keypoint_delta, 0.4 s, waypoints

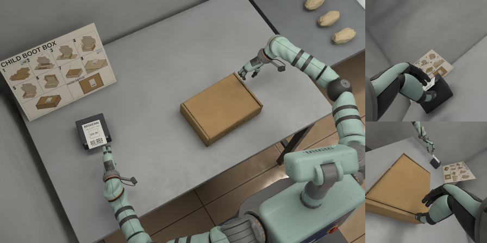R 332 1534 927, 1 100 -1, -97 1 -22, 26, tips 13 20 105, 18 59 106, 4 59 105. L -242 1605 603, -14 72 68, 31 69 -66, 24, tips 12 -21 104, 18 -58 106, 3 -57 105. Base. Camera 1696, 3 91 42, 100 -3 0

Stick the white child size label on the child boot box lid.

R502500504496499501505500501t500500500m500500500 L483515493464495500467483502t500500500i500500500m500500500 B500500500
